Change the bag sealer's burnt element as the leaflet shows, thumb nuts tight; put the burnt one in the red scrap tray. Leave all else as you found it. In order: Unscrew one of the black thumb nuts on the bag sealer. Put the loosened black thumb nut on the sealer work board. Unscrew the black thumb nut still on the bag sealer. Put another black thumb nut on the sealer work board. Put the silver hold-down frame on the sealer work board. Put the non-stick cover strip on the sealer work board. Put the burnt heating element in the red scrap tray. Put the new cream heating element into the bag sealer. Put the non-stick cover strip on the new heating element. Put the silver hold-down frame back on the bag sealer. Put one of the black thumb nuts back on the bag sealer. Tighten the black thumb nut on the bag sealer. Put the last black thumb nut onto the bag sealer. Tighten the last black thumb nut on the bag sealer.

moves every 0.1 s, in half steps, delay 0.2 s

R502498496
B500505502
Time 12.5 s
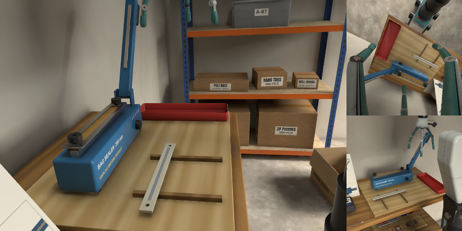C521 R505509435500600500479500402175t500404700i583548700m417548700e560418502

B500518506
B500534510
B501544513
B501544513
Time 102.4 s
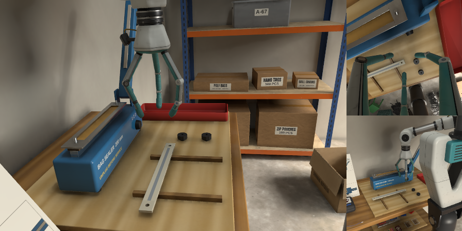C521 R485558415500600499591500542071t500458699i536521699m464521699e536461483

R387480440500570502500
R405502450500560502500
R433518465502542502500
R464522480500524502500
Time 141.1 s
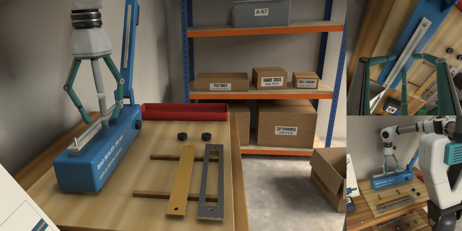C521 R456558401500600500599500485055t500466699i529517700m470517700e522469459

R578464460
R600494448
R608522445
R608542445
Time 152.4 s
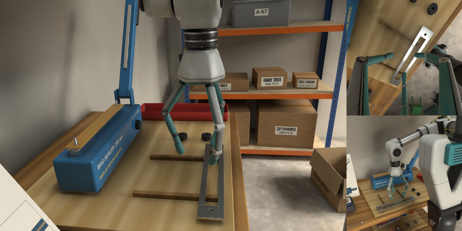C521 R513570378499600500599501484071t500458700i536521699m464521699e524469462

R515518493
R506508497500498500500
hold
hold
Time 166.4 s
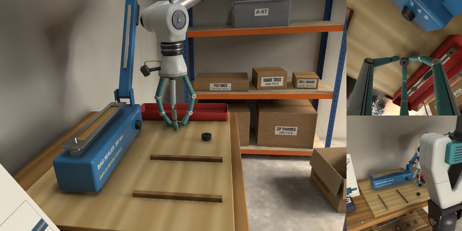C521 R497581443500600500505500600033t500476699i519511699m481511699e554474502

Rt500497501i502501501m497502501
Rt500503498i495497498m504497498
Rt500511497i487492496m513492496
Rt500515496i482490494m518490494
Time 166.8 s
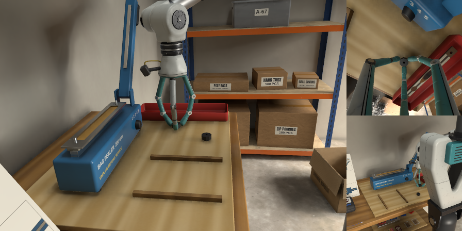C521 R497581443500600500505500600027t500478699i516509699m483510699e554474502

R502494496i484491494
R500478496500498500500m516490494
R494456495500492500500
R479430492500472500500
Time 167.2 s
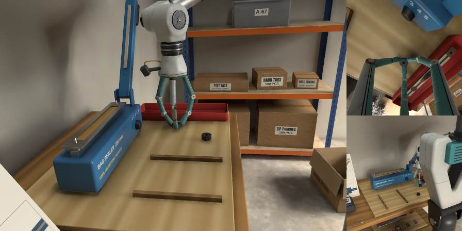C521 R498581443500600500505500600021t500482698i513508699m486509699e554474502

R461412488500452500500
R443396482500432500500
R434392481500420500500
R422398478500406500500
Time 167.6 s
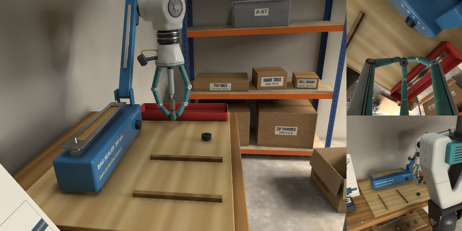C521 R493569442500600500488500599021t500482698i513508699m486509699e553469501

R412412477500394498500e450466453
R402436472500382500500
R396458471500374500500
R396480471500372500500
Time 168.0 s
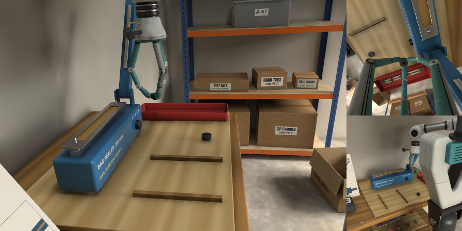C521 R480553438501600500437501578021t500482698i513508699m486509699e545463493

R400492474500378502500
R420504478502400502500
R443508484502428502500
R471508489502458502500
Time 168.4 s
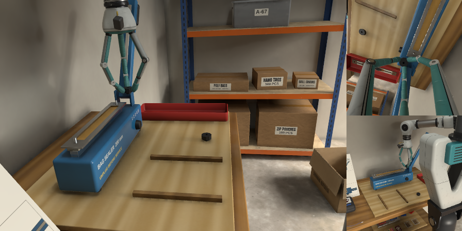C521 R464550434501600500403501525021t500482698i513508699m486509699e536464484

R488502495i484492494m516489494
hold
hold
hold
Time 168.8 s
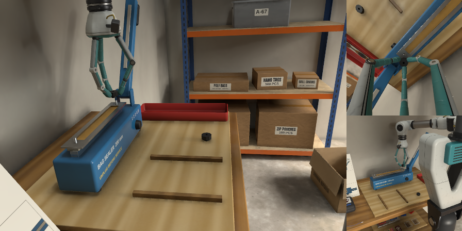C521 R456551432501600500400501492021t500482698i513508699m486509699e532466478

R507498489500498502500
R512498481500496502500
R515498475
R514496477500496500500
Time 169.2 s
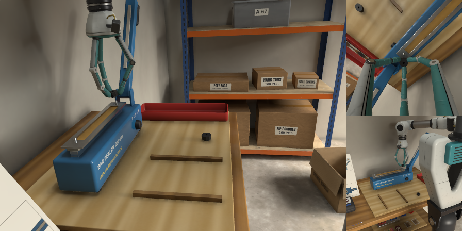C521 R457551432500600500400500491021t500482698i513508699m485509699e532466478

R510498483
R507500489
R505506494
R502510496
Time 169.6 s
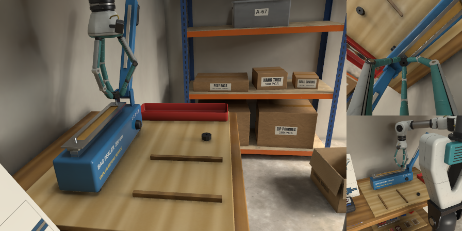C521 R458551429500600500401500489021t500482698i513508699m485509699e532466478

R502512498
R502514498
R502510498
hold
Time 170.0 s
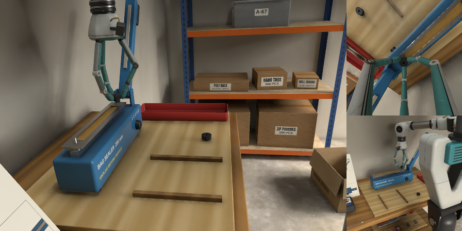C521 R459553429500600500401500489021t500482698i513508699m485509699e532467478

hold
R502500498500548500500t500515495i481489492m520487491
R502500498500596500500t500524491i471483486m531481485e498494498
R502500498500636500500t500526490i468482484m533479483
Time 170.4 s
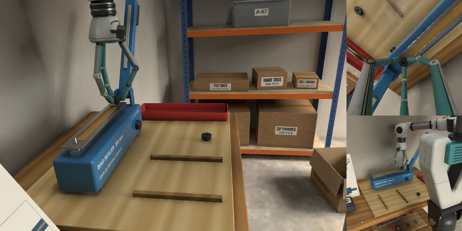C521 R459554429500600500401500490020t500482698i513508699m485508699e532467478

R502500496500646500500t500527489i465481482m535477481
R502500496500650500500t500527489i464480481m535475480
R502498496500650500500t500528489i463480480m536474479
R502498496500650500500t500529489i461478479m538473478
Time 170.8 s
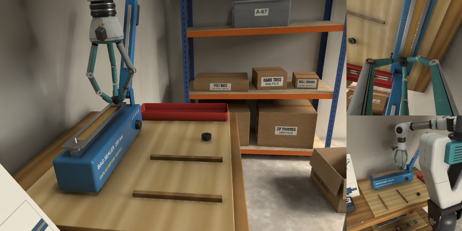C521 R459555429500600500414500551019t500483698i513507698m486510698e532466477

R502498496500650500500t500530488i460478478m539472477
R502498496500650502500e502494502
R502498496500650502500t500529488m538472478
R503498494500650502500
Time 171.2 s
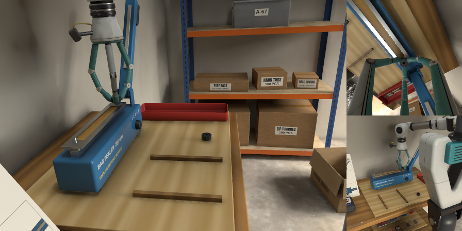C521 R459555429500600500484500599019t500484697i512508698m487510698e532466477

R503498494500650500500i461479479m537472479
R503498494500650500500m538472477
R503498494500650500500e498494498
R501498494500650502500
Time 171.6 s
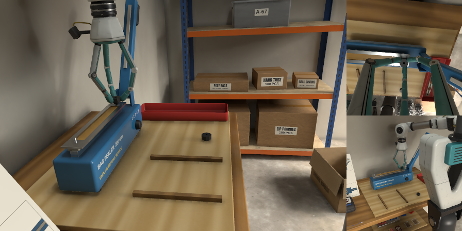C521 R459555429500600500573500568019t500484697i512508698m486510698e532464477

R501498494500650502500t500530488i459479478m538471477
R501498494500650502500
R501498494498650500500
R499500494500650500500e500492498
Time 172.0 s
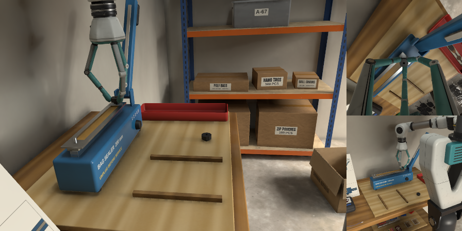C521 R459555429500600500599500488019t500484697i512508698m486509698e532463477

R498500496500650500500
R498498496500650500500
R498498496500650502500
R498498498500650502500
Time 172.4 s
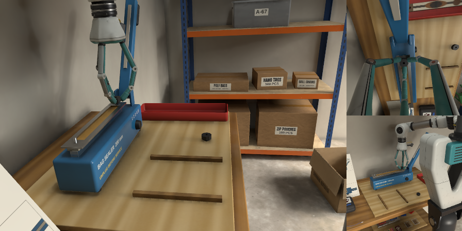C521 R459555429500600500563500423019t500483698i512508698m486509698e531462477

R498500498500650500500
R498500498500652500500e497490494
R498500498500644500500
R500498500502602500500
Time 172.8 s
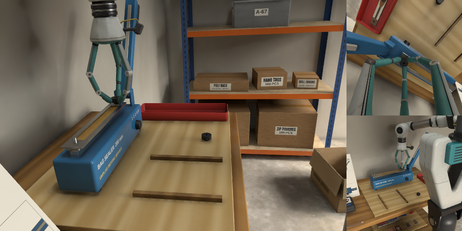C521 R459555429500600500471500404019t500483698i512508698m486509698e531460476

R500498500500554500500
hold
Rt500529489i461479479m538472478
hold
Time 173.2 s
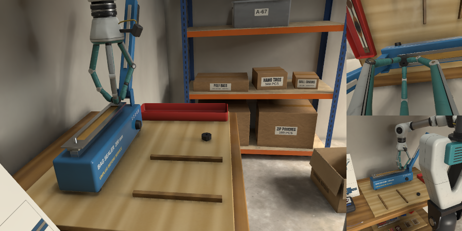C521 R459555429500600500425500433019t500483698i512508698m486509698e531459476

hold
R500500500502500500500t500515495i479489491m520485491
Rt500501500i500500501m500500501
Rt500499500i501501500m499500500
Rt500499500i501501500m499501500
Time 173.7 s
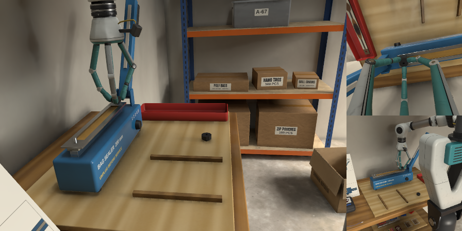C521 R459555429500600500424500435019t500483698i512508698m486509698e531459476

R502500500t500499499i500501499m499501499
Rt500498500i501501500m498501500
Rt500497500i502501500m497501500
Rt500498500
